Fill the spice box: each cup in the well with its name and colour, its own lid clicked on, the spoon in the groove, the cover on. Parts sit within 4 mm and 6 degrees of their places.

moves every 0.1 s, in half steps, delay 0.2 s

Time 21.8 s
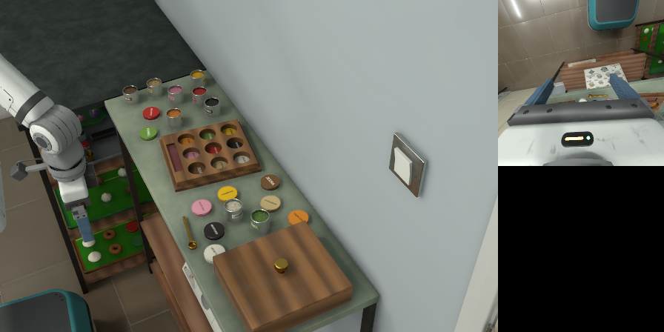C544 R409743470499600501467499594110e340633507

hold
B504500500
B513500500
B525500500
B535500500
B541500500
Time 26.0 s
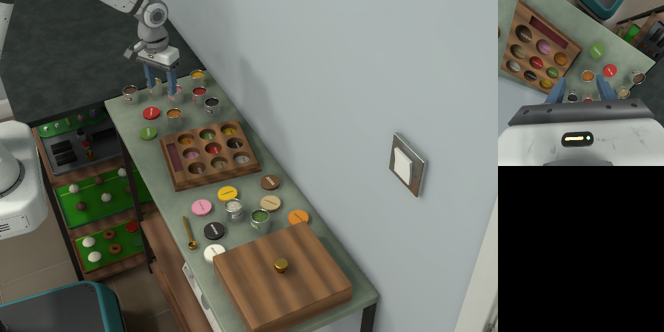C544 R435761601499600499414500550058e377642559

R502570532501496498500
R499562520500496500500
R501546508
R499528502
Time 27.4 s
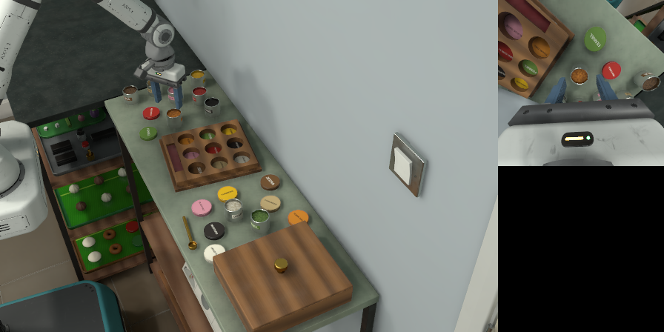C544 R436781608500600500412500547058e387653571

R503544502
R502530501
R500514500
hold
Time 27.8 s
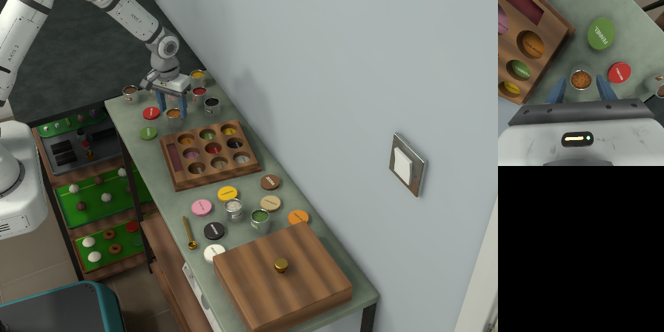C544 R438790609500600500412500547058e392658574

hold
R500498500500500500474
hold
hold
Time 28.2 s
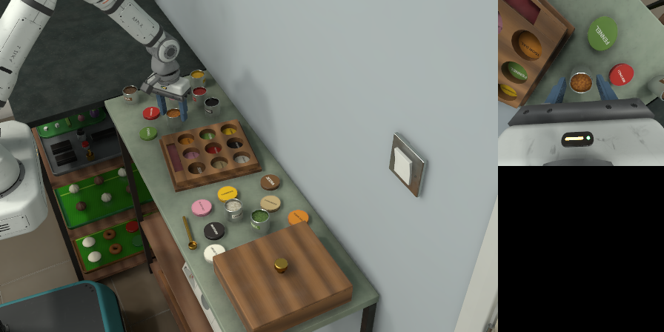C544 R438791609500600500412500547058e392658574

hold
hold
hold
hold
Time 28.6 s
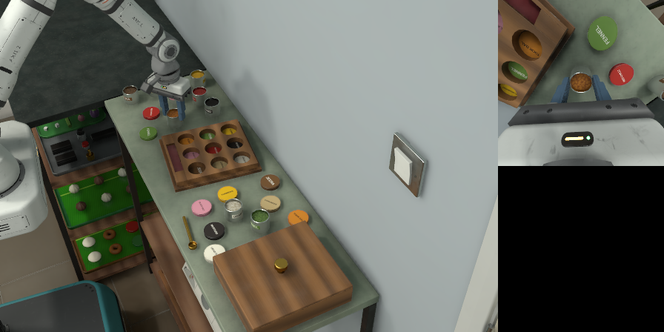C544 R438791609500600500412500547043e392658574

hold
R500480497
R502456494
R508430481
R513422464
R523432445
R530450427
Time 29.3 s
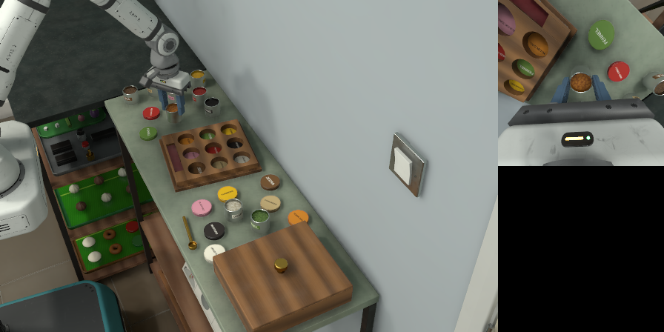C544 R439782607500600500412500547043e387652568

R535474413
R535490413
R526506434
R515514461
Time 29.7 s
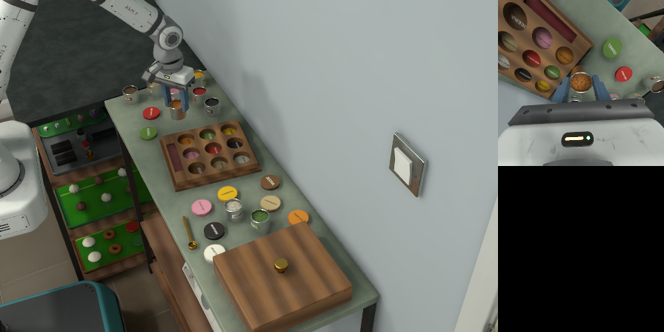C544 R445773592500600501412500547043e387647558

R505516484
R502512494
hold
hold
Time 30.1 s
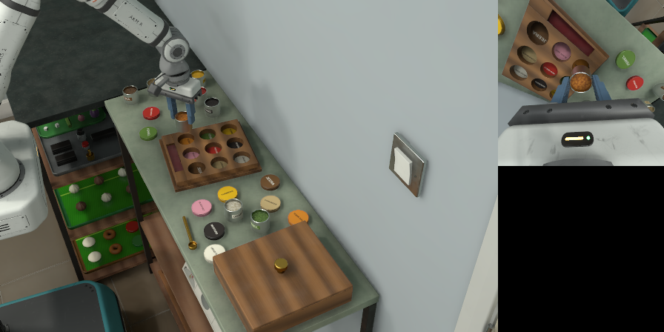C544 R448775585500600500412500547043e390648557

hold
R500518500
R498538499
R498550499
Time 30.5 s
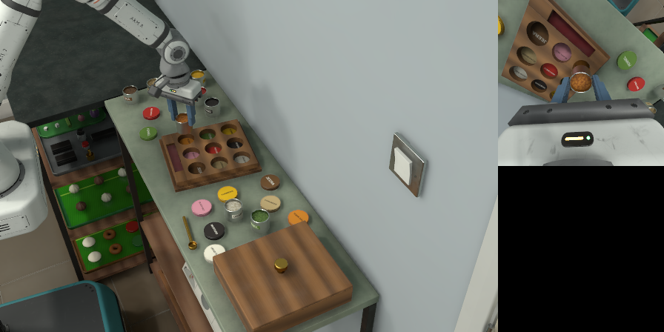C544 R448777585500600500412500547043e390649557

R500548500
R500540500
R500532500
R500516500
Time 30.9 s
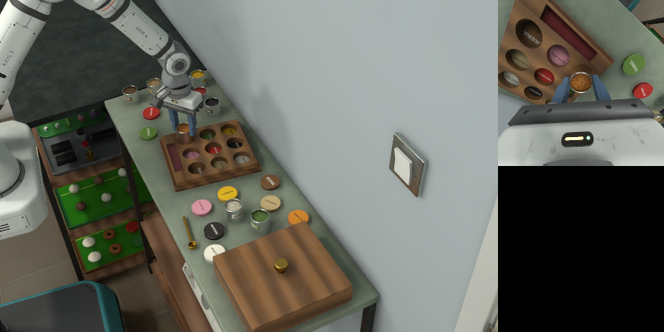C544 R448786585500600500412500547043e395654559

hold
hold
R500502500500500500515
hold
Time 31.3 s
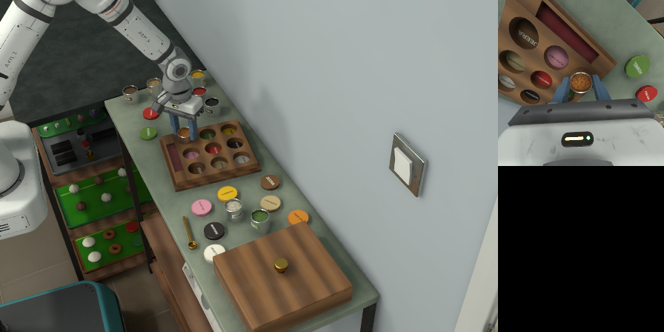C544 R448788585500600500412500547043e396655560

R500502500
hold
R502488504
R507470513
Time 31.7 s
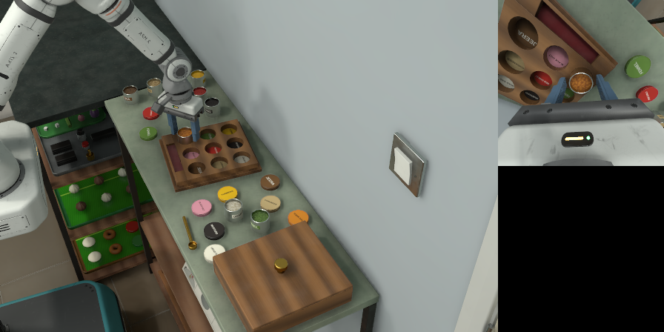C544 R448789585500600500412500547058e397655560

R517458536
R529460566504500498500
R541472593505500497500
R548484607508500496500
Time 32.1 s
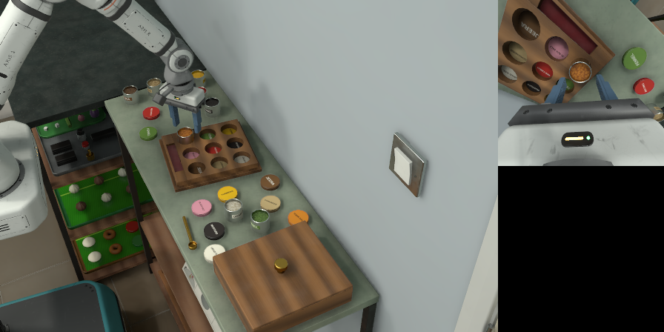C544 R451782591501600501412500547058e394654561

R548494607508500496500
R549502602508500496500
R540508585505500497500
R527512560504500498500
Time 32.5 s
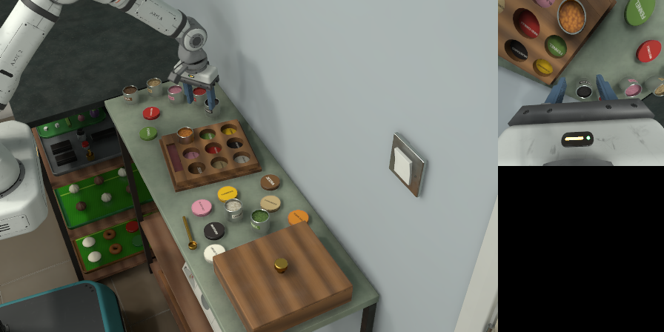C544 R461780612503600506412500547058e398661570

R515512532
R506510512
R500508503
hold
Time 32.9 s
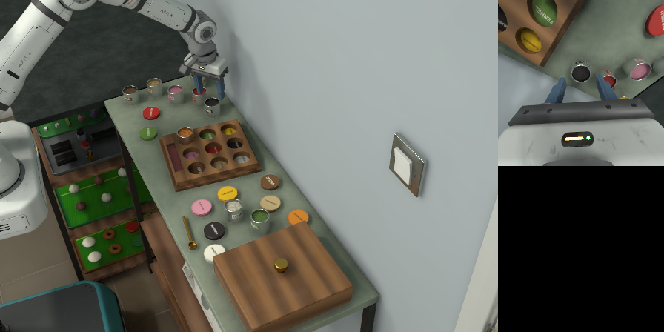C544 R465783621504600507412500547058e401667575

hold
hold
R500520497
R498538496
R500546497
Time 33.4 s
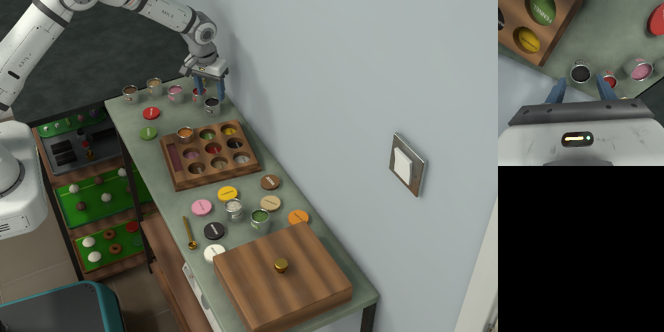C544 R465783621504600508412500547058e401667575

R500534500
R500518500
hold
hold
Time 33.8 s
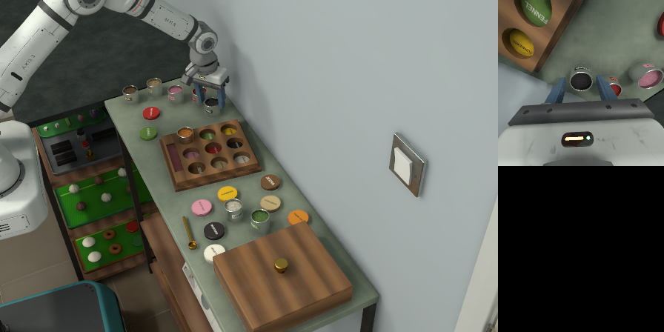C544 R465791620504600508412500547058e403671577

R498500499500500500474
hold
hold
hold
hold
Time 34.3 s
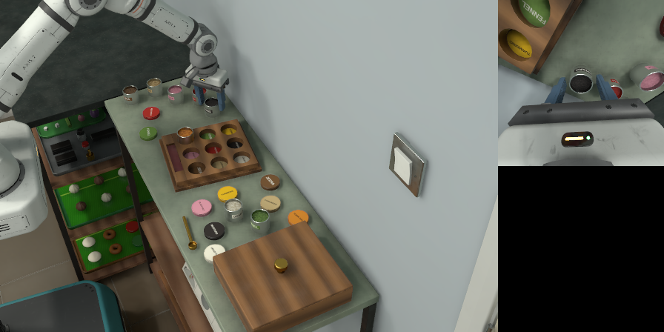C544 R464792620504600508412500547051e403671576

hold
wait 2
R501476498
R503452492
R510426475
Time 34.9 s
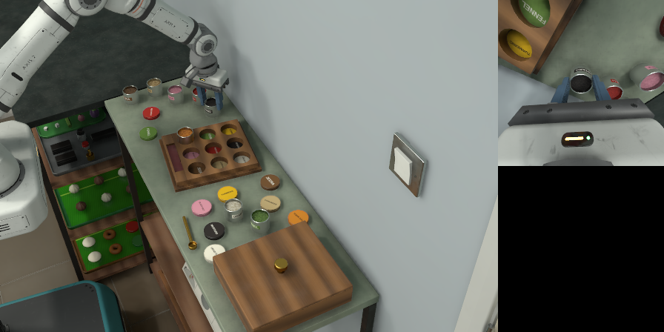C544 R464792620504600507412500547043e403671576

R517420452
R529432428
R538452410
R543476397
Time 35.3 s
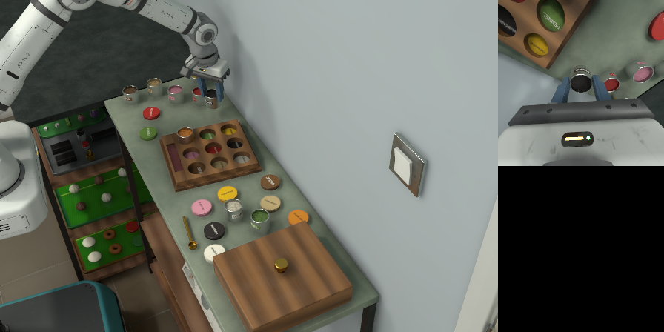C544 R467778614504600508412500547043e400662569

R546490391
R544500389
R543504397
R534510422
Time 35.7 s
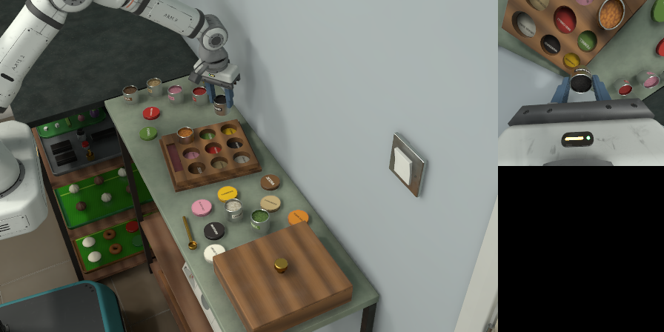C544 R476773593504600508412499547043e403660558

R520514452
R509512479
R502510491
hold
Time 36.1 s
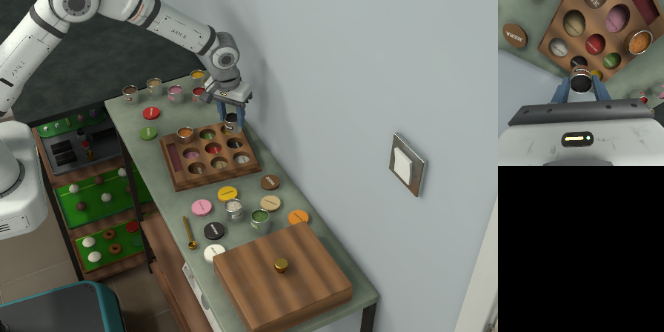C544 R481775580504600508412500547043e407661552

hold
hold
hold
hold
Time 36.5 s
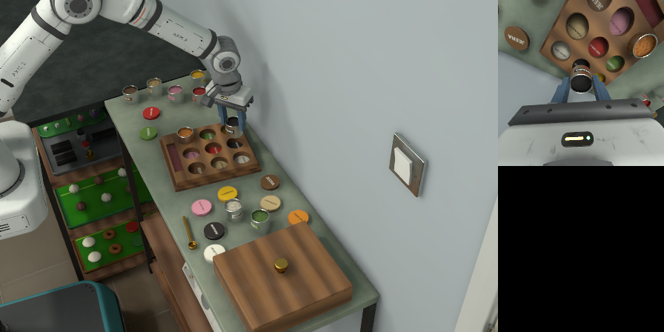C544 R481776579504600508412500547043e407662552

R499518502
R499538502
R500550500
R500548500
R500540500
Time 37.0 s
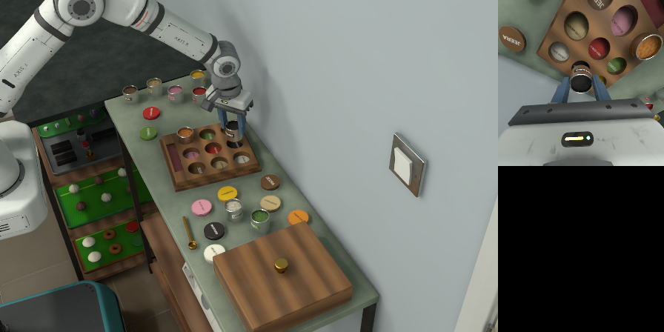C544 R481782579504600508412500547043e409665553

R500532500
hold
R500504500
hold
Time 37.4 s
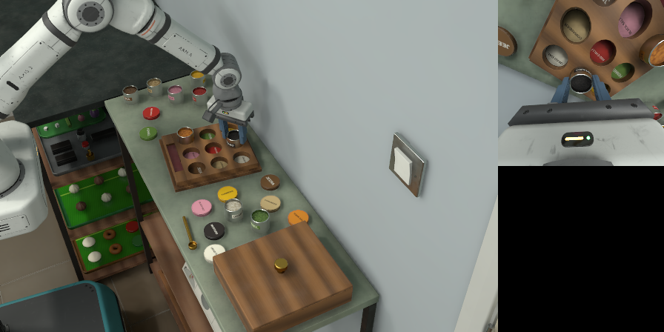C544 R481789579504600508412500547043e412668554

hold
R500502500500500500516
hold
hold
hold
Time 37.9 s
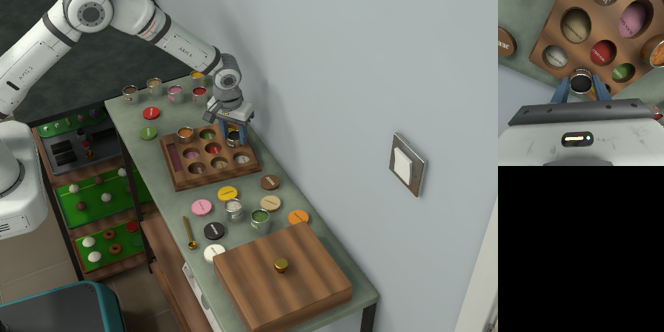C544 R481789579504600508412500547053e412668554

hold
hold
R498488499
R498466496
R499454476
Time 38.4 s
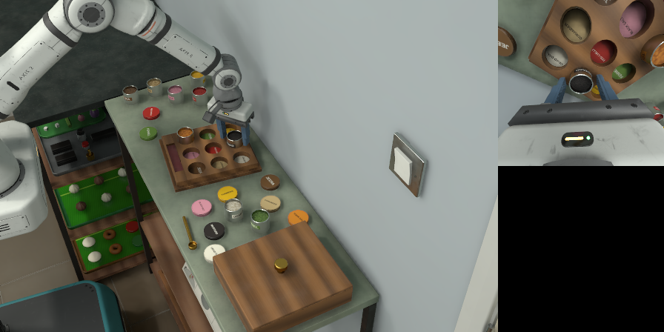C544 R481789579504600508412500547059e412668554

R500456442497500500500
R498472409496500502500
R498486389495500503500
R497496381495500503500
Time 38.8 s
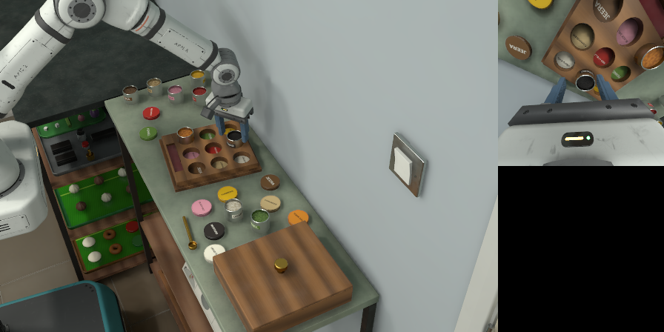C544 R481781569504600506412500547059e408662548

R499500379495500503500
R499502379493500502500
R499500379
R496502382496500502500
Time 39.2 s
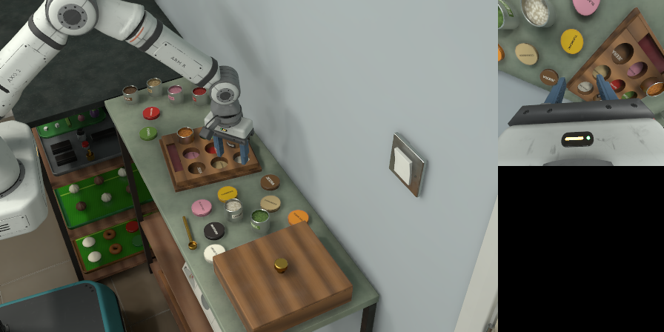C544 R481780545502600503411500547059e409660537

R498502386495500503500
R499508405
R501512434
R499514463
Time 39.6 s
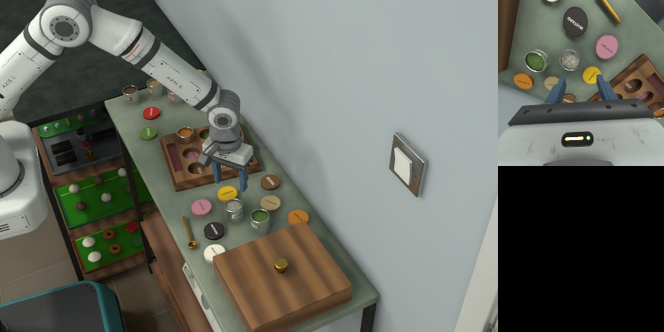C544 R480781523500600501411500546059e409661527

R498512486
R500508497
hold
hold
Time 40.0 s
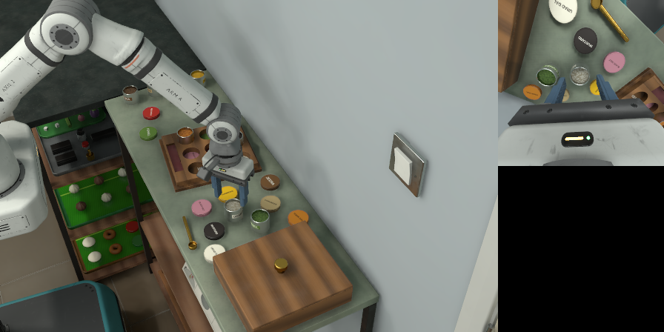C544 R480783518500600500411500546059e410662524

hold
R503518500
R506538499
R506544499
R503534500
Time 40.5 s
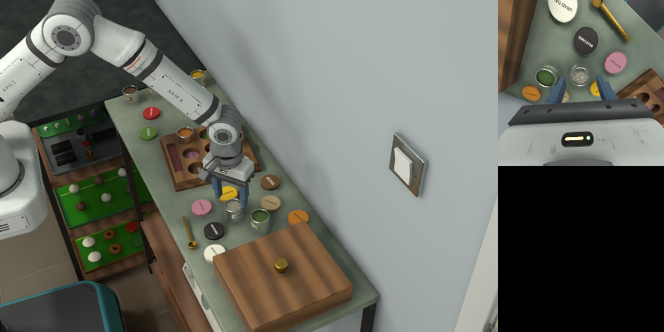C544 R481787518500600500411500546059e412664524

R500516500
hold
R500500500
R498500499498500499473
